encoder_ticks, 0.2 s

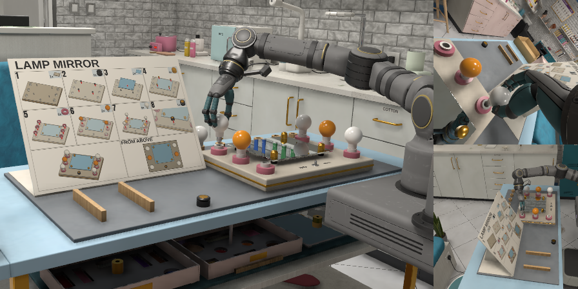R joints 20 78 89 54 -45 83 -70, 543 194 965, 0 0 -100, -26 97 0, 37, tips 13 15 104, 20 64 106, 5 63 105. Torso joints 538. Base. Camera -549 951 1234, 80 -55 -24, -56 -83 4
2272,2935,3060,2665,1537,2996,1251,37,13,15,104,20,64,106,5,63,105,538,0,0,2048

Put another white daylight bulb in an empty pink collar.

2279,2943,3057,2676,1535,2980,1250,22,15,31,100,19,55,104,5,56,103,538,0,0,2048
